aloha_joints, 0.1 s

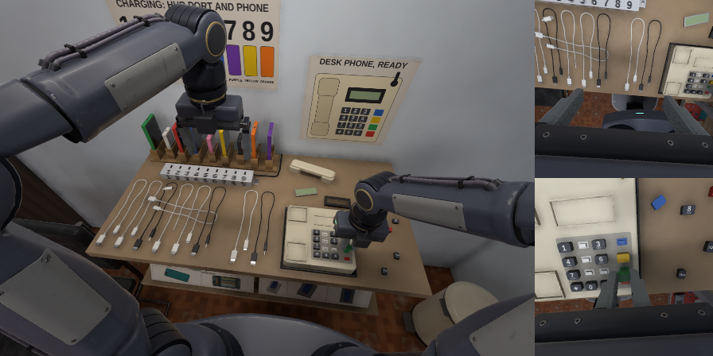R joints -9 17 4 123 -28 48 33, 353 -170 929, 0 0 -100, 0 -100 0, 17. L joints -27 13 -3 81 -18 94 24, 417 157 1167, 0 0 -100, 0 -100 0, 110. Torso joints 500. Base. Camera 50 9 1511, 66 8 -75, 12 -99 0
[-0.466, 0.235, -0.059, 1.415, -0.307, 1.633, 0.411, 1.00, -0.159, 0.292, 0.066, 2.151, -0.493, 0.839, 0.583, 0.15, 0.500, 0.000, 0.000, 0.000]

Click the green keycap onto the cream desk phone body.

[-0.466, 0.235, -0.059, 1.415, -0.307, 1.633, 0.410, 1.00, -0.158, 0.300, 0.063, 2.155, -0.500, 0.826, 0.587, 0.00, 0.500, 0.000, 0.000, 0.000]
